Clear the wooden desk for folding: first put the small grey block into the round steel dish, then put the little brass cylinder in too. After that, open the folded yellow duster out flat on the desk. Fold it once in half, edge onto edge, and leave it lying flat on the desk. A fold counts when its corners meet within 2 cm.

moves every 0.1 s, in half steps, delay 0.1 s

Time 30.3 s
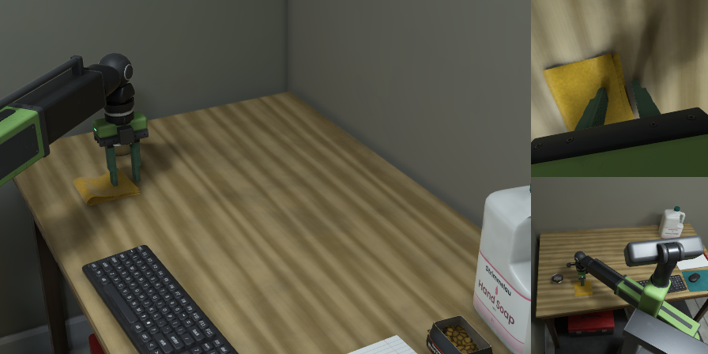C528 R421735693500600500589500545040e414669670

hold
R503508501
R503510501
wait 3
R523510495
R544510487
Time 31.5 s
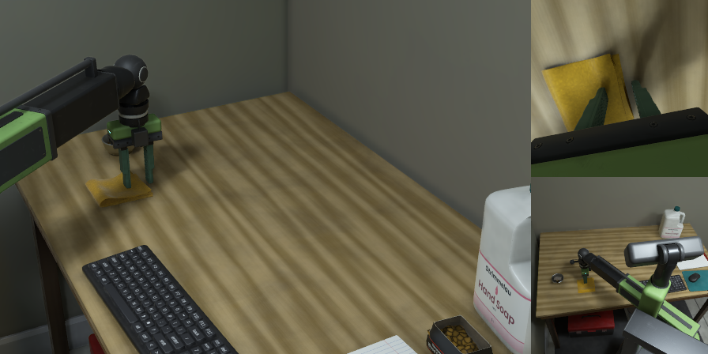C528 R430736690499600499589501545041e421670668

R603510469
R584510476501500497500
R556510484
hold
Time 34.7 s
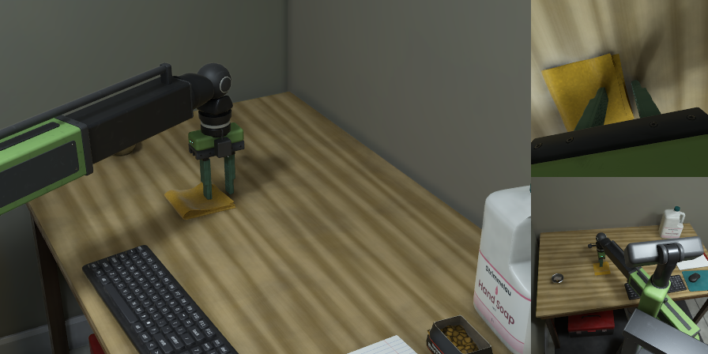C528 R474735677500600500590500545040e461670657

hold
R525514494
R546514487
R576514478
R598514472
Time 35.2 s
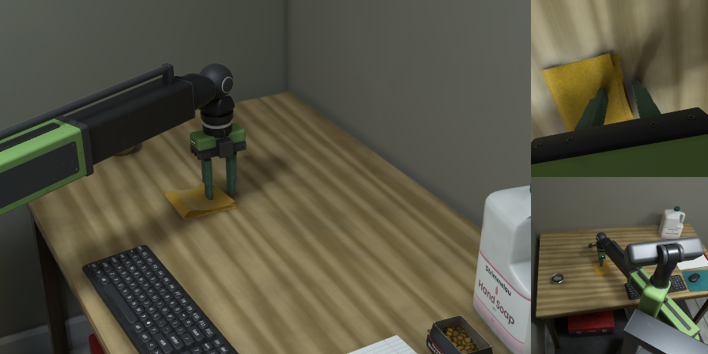C528 R476736676500600500589500545041e463670657

R610514469
R616516467
R602516471
R584516476
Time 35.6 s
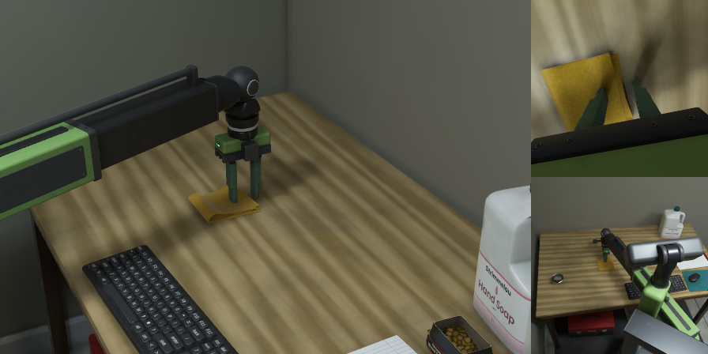C528 R490735672500600500590500545041e476670654

R558516483
hold
hold
hold
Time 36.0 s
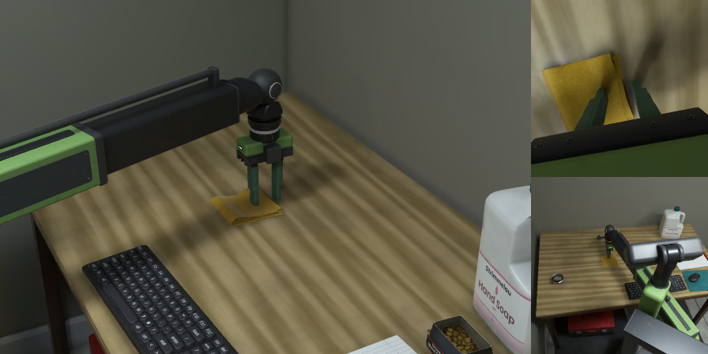C528 R500735669500600500590500545041e485670652

hold
hold
R501516497500500500494
R498516497
R494516494500500500494
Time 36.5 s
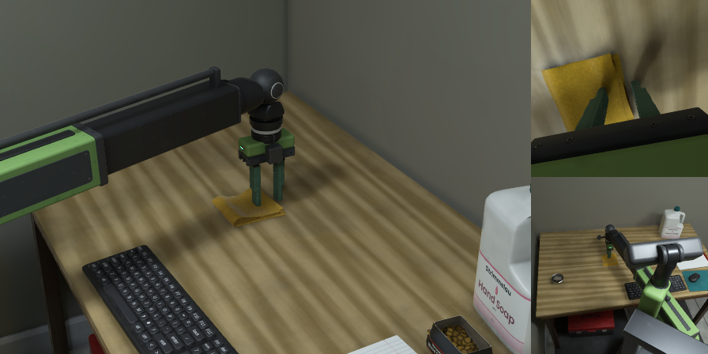C528 R501735669500600500590500545035e485670651

R491516494
R490516495499500498494
R490516495
R492516495500500500494
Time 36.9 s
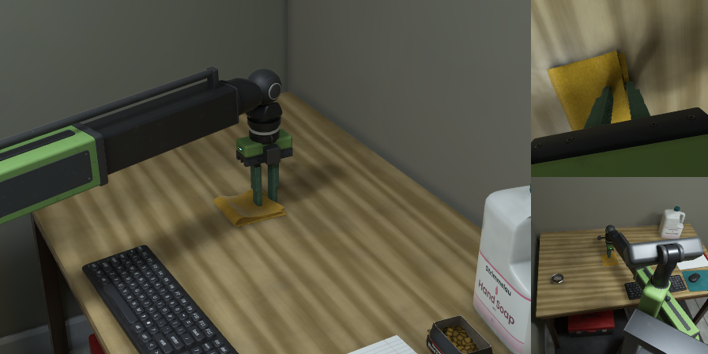C528 R499735668500600500590500545024e484670651

R496516498500500500500
R499516498500500500494
hold
R502516499500500500495
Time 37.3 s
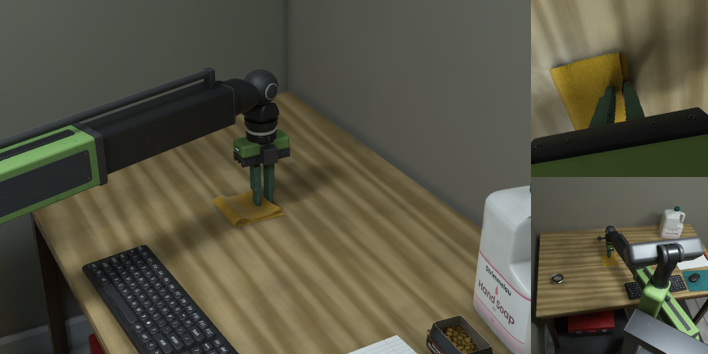C528 R498735668501600500590499545015e483670650

hold
R503516501500500500496
hold
R503516501500500500497
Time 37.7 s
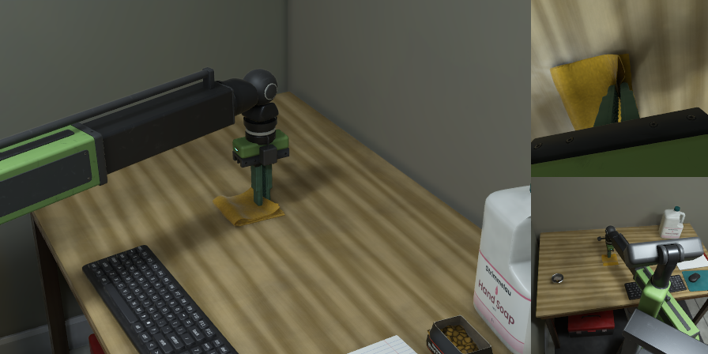C528 R498735667500600500590500545007e482670650

hold
hold
hold
R503516501500500500497
hold
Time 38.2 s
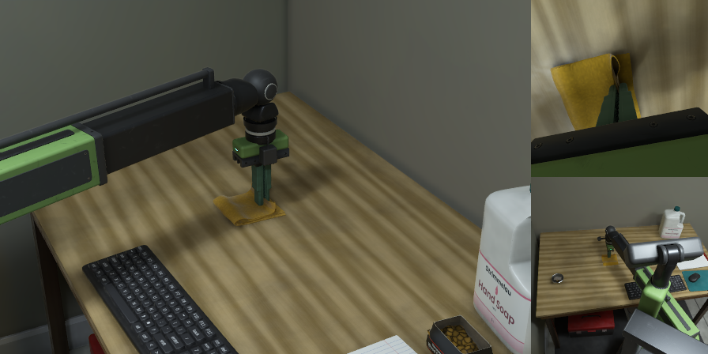C528 R498735667501600500590500545003e482670650

hold
R504510500500500500504
R504498500e483482503
R503482501e483466503
R503470501e483454503
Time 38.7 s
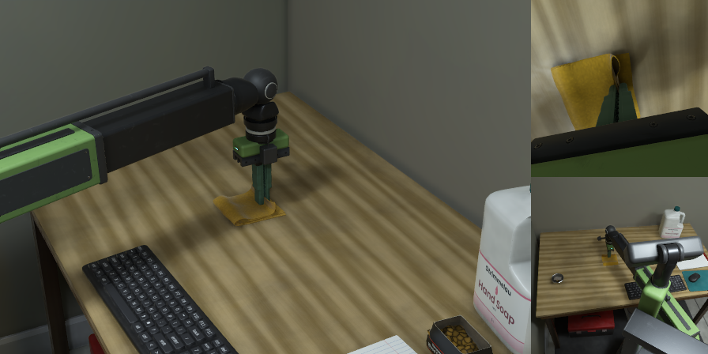C528 R498734667501600500590499545003e482670650

R501470502e482454504
R503482501e482468504
hold
hold
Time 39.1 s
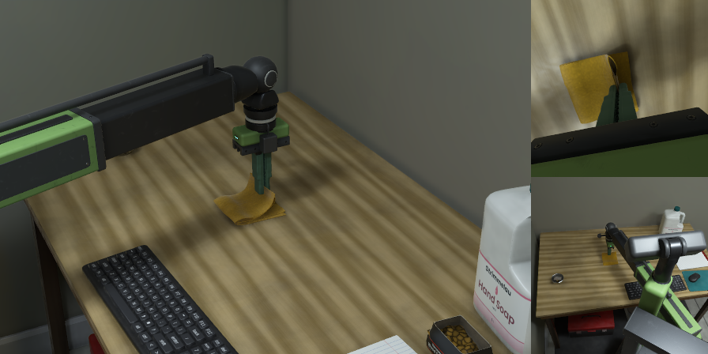C528 R498728668501600500590499545003e482664650

hold
hold
R497516499505500492500
R493514497510500482500
R483508492516500469500
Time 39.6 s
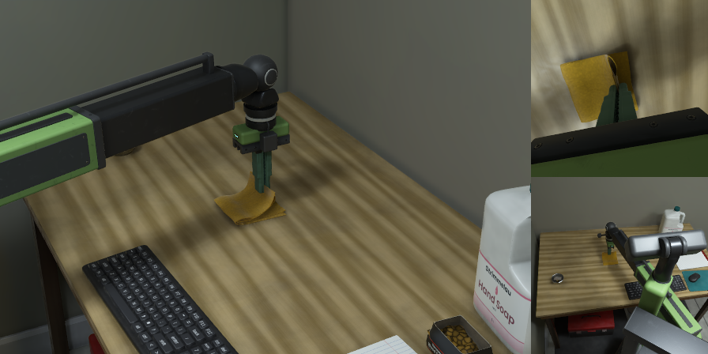C528 R498728667501600500590499545003e482663650

R475500487521500458500
R465492482522500456500
R458484479522500456500
R451480474521500458500
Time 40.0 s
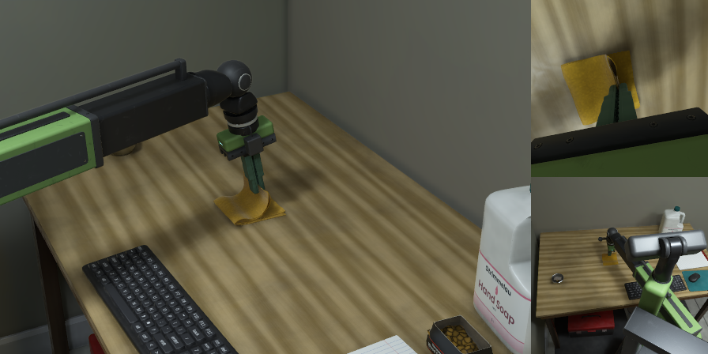C528 R495726666519598509588479543003e467663641

R440476469519500462500
R428476465517500466500
R420478458515500472500
R415488459
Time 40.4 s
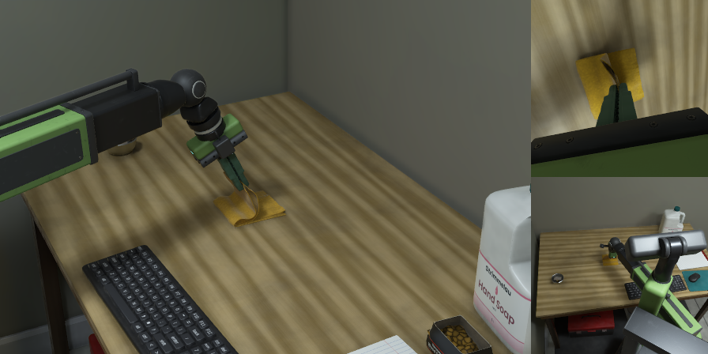C528 R486722662539590519581456540003e446663630

R417502458505500492500
R420518458497500507500
R421532460490500518500
R423542461486500527500
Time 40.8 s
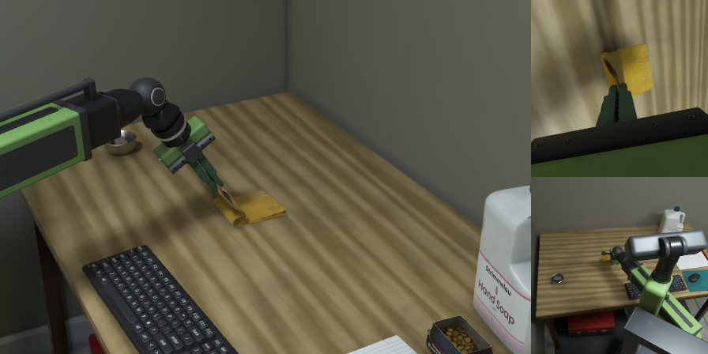C528 R473719655546586523577449538003e430663620

R428546465483500534500
R434548466481500538500
R440546469479500542500
R452538476479500539500
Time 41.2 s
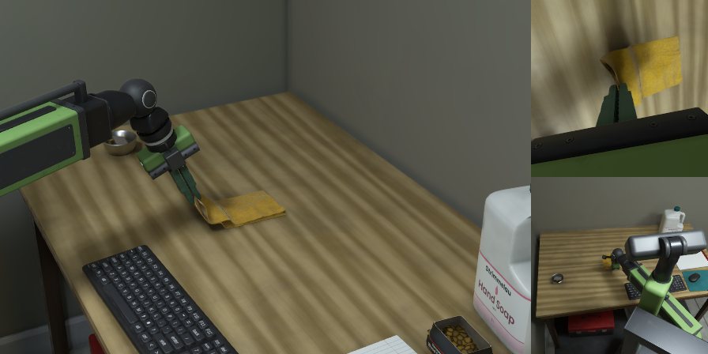C528 R462724649532593516584464541003e427663619

R462530481483500534500
R476522489489500524500
hold
hold
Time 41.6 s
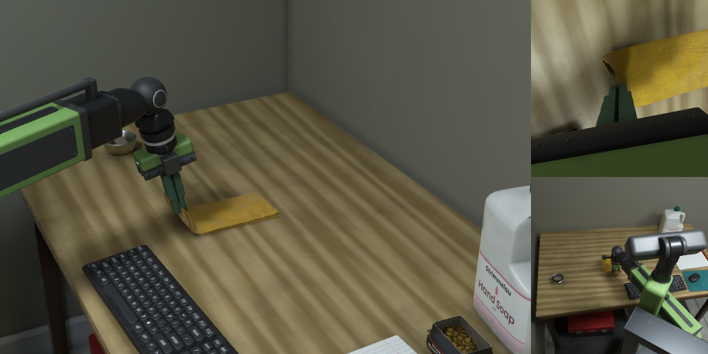C528 R455727646515599507588483544003e432663622

hold
hold
hold
hold
R503510501500500500540
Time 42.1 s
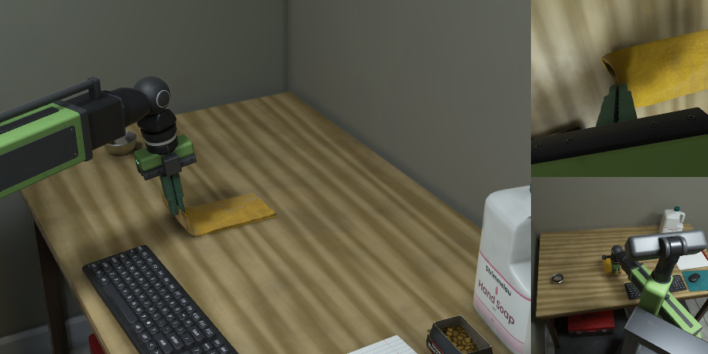C528 R455728646512599506589486544003e433663622

R503510501500500500540
R503510501500500500540
R503510501500500500540
R503510501500500500540
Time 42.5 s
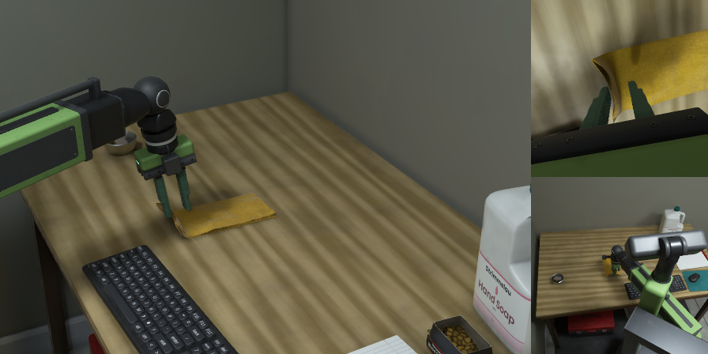C528 R455728646513599506589486544038e433663622

R502510499500500500540
R502512499500500500528
hold
hold
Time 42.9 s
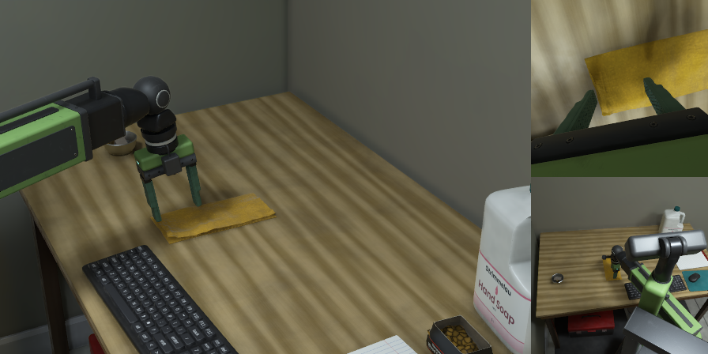C528 R455728646513599506589486544084e433663622

R501510502
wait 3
R510512501500516504494
R519512500501536506500
R532512499504560510500
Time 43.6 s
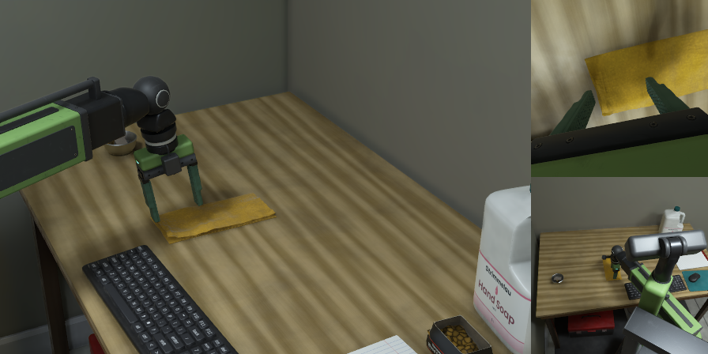C528 R455728646513599506589486543084e433663622

R540512501505578511494
R547512499505588511500
R549514500505594511494
R549514500503596512500
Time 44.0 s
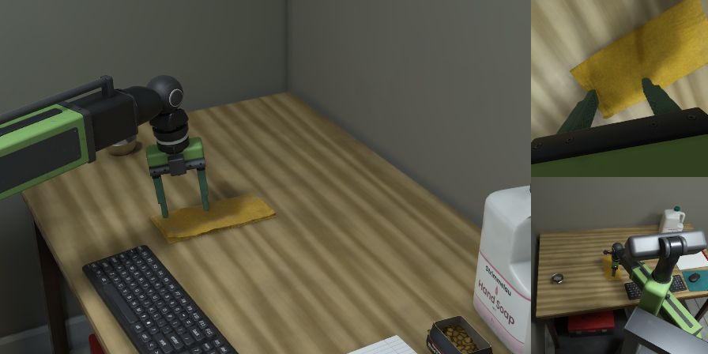C528 R460728646509599504599490509072e440663624

R549514500503598512494
R549514500502598511500
R549512500501598509494
R549512500499598510500
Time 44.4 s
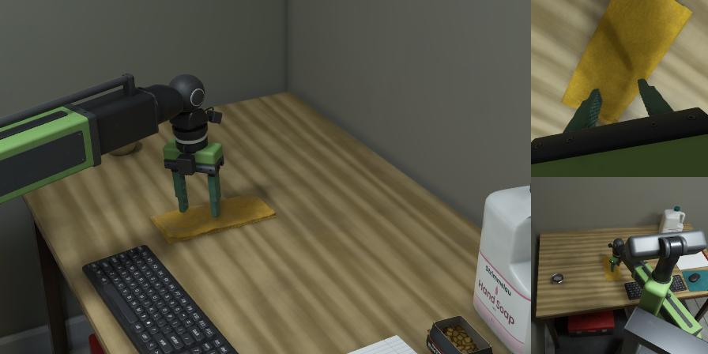C528 R467728646505600503591497459060e449663626

R548512498498596508494
R542514500498584508500
R533514500497568507495
R523514500498544504500
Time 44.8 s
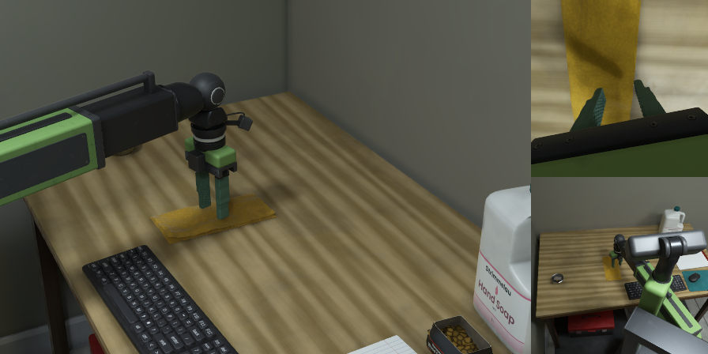C528 R474728646501600501561500421048e458663627

hold
hold
hold
hold
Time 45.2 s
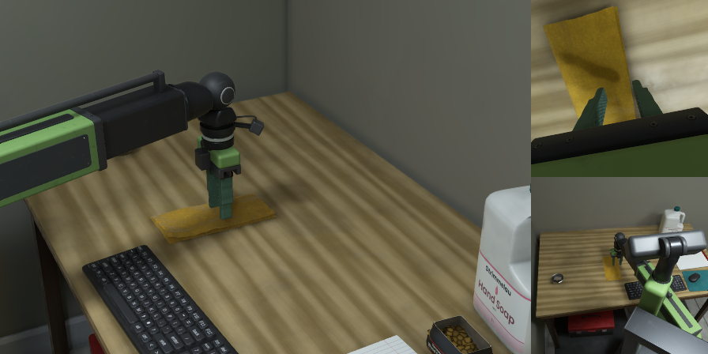C528 R477728645499600500545500411043e462663628

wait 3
R501524502e480510503
R501540502e480526503
R501556502e480542503
R502562499e480548503
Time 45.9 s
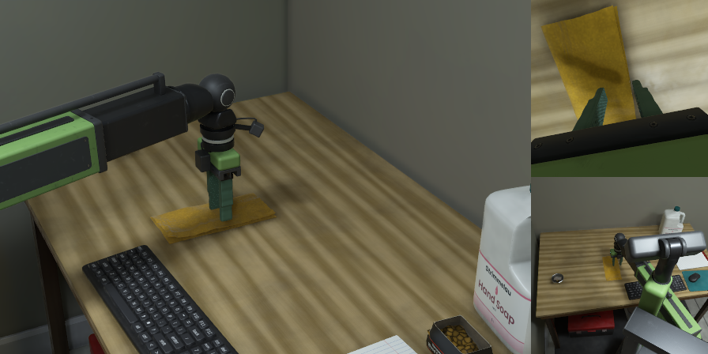C528 R477730645499600500545500410043e462664628

R502554499e480540503
hold
hold
hold
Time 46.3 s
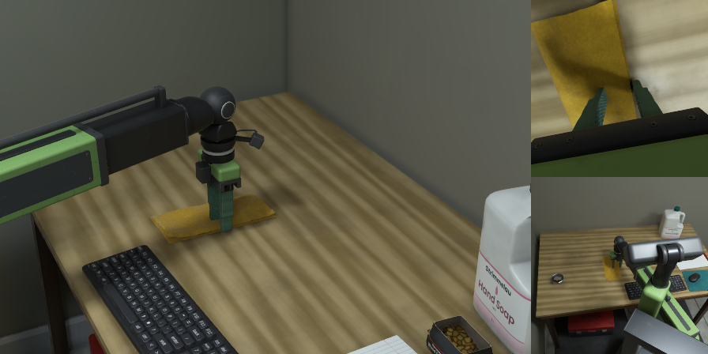C528 R477736645499600500545500410043e462670628

hold
hold
hold
R501516502
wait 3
R500514504500500500493
R500514507500500500490
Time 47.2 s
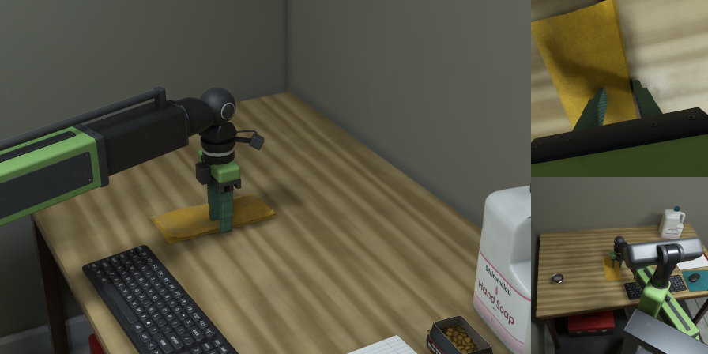C528 R477736645499600500544500410043e462671628

R496514509500500500490
R496514509498500501490
R497514511498500501490
R497514511497500499490
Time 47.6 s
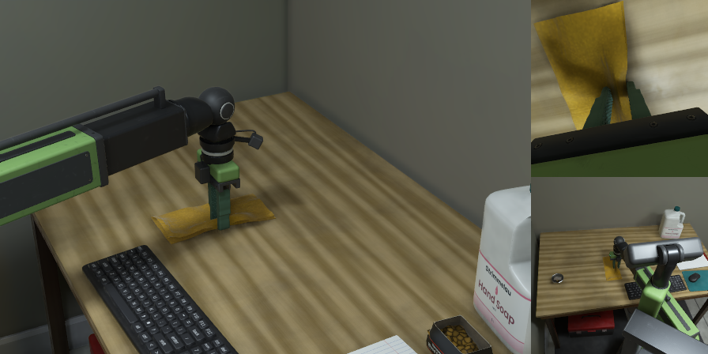C528 R476736647499600501544501410024e461671629

R497514511
R497514511499500498493
R496514509500500500493
hold
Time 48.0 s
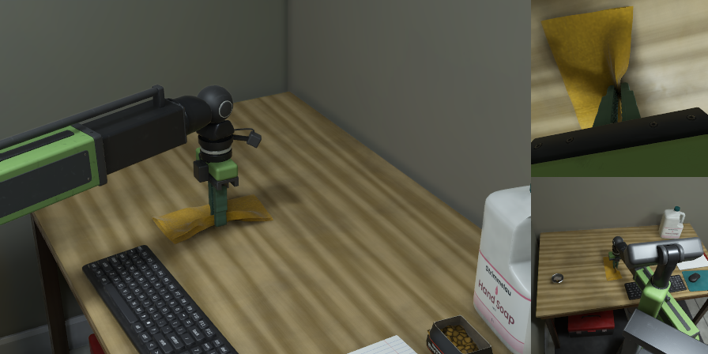C528 R475736648500600500544500410008e460671630

R500514504
hold
hold
hold
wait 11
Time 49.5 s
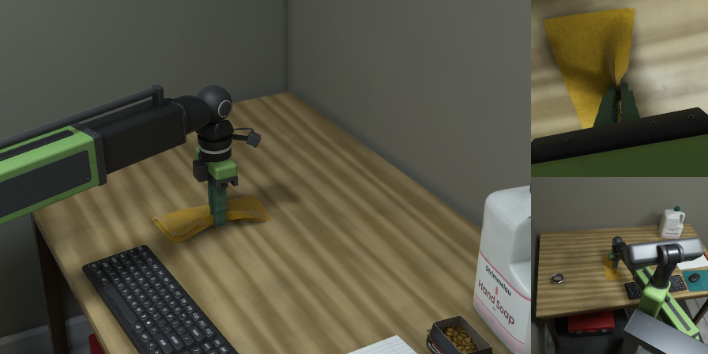C528 R475736648500600500544500410008e460671631

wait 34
R500510504
R500496504e481482507
R502478503e481464507
R501464502e482452504
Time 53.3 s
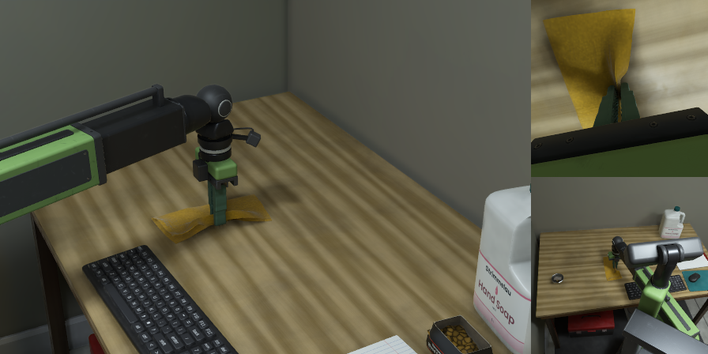C528 R475736649499600500544500410008e460670631

R502464499e482450504
R502478499e482464504
hold
hold
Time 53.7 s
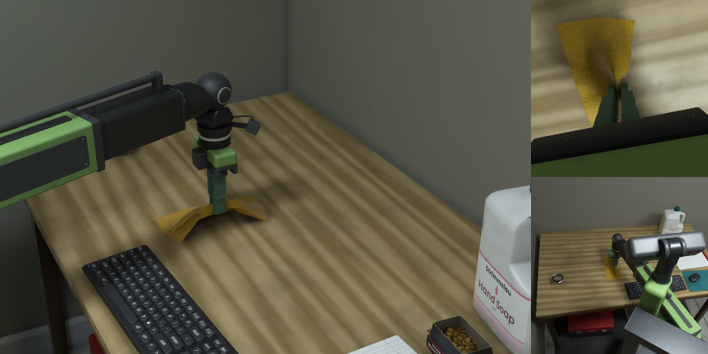C528 R475729649499600500544500410008e460663631

hold
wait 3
R501516502
R501528502e482514504
R501544502e482530504
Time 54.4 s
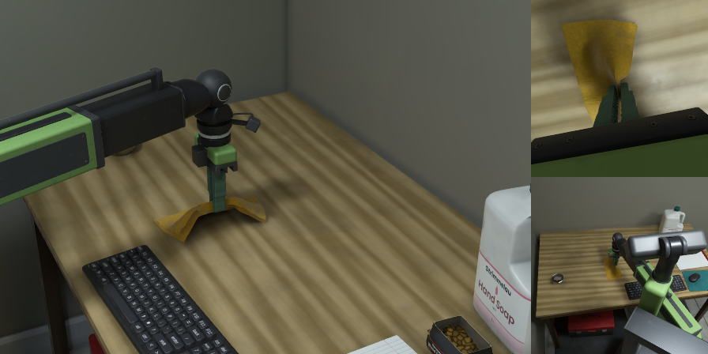C528 R475728649500600500544500410008e460663631

R503558501e482544504
R503558501e482546504
R503546501e482534504
hold
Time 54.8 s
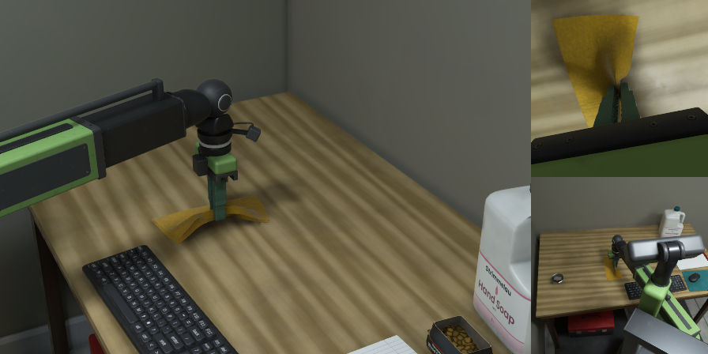C528 R475734649499600500544500410008e460668631

hold
hold
hold
hold
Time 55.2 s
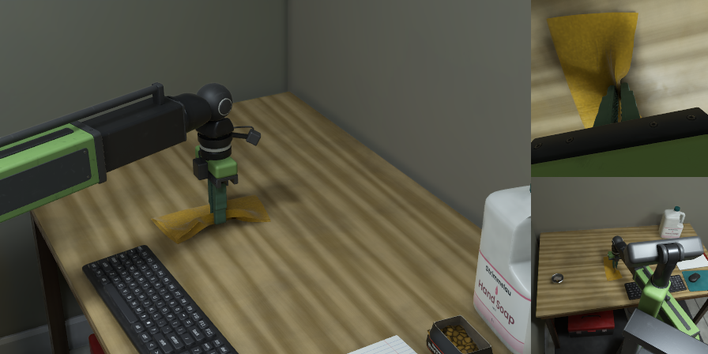C528 R475735649499600500544500410008e460670631

R505514492500500500512
R509514485500500500530
R512514478
R513514475500500500526
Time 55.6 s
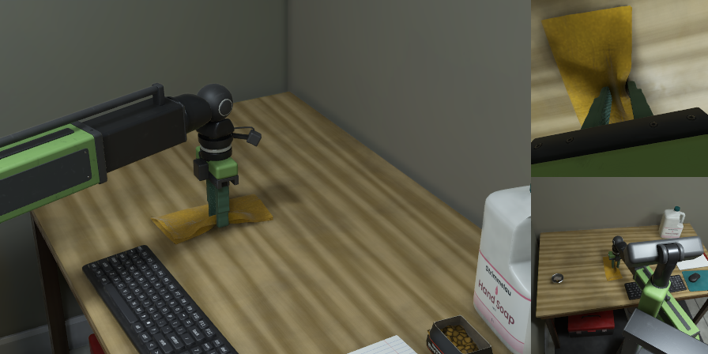C528 R476735648500600500544500410036e460670630

R515514474
R515514474
hold
hold
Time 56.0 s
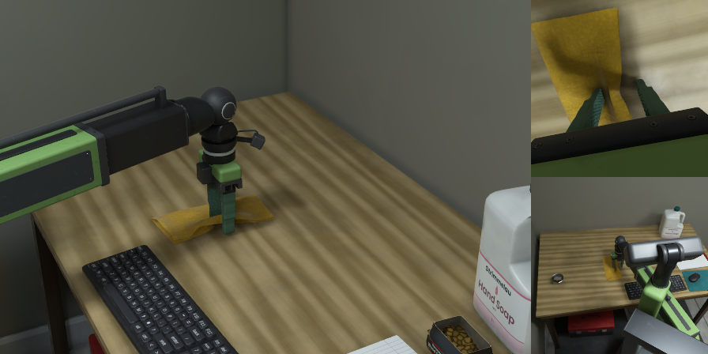C528 R478735644500600500544500410055e462670627

hold
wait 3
R502514499
R502504499e483490503
R502488499e483474503
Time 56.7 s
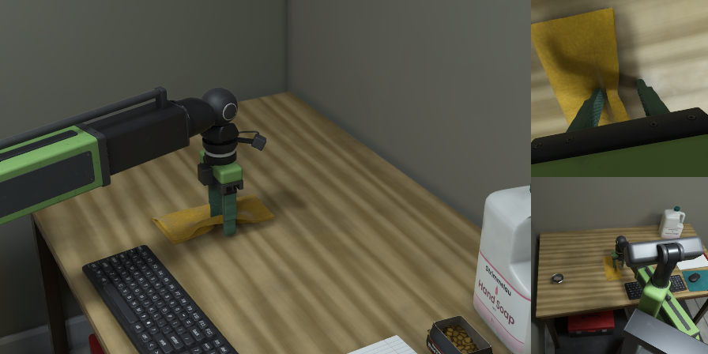C528 R478735643500600500544500410055e462670626

R503474501e482460504
R503468501e483454506
R503478501e483464506
hold
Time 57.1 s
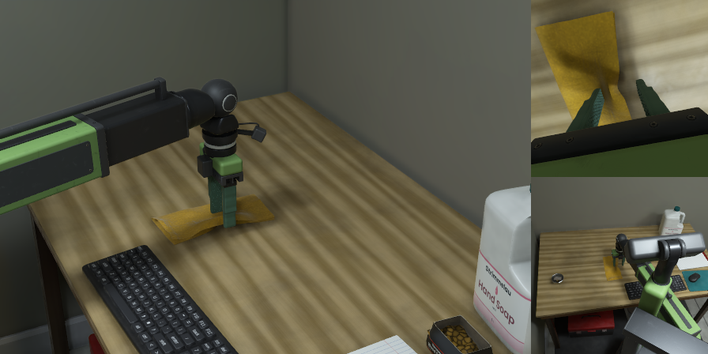C528 R478730643500600500544500410055e462665626

hold
hold
hold
R486512527498500501489
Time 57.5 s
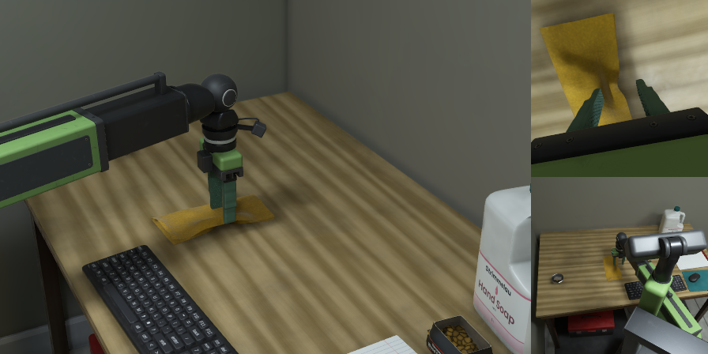C528 R478728643500600500544500410055e462663626

R474512549
R475514551
R483514534500500500500
hold
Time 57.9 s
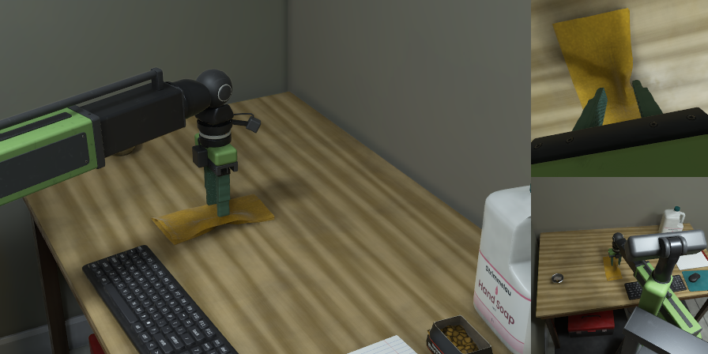C528 R475728649500600499544499410044e460663631

hold
hold
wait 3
R501518502
R502530499e480516503
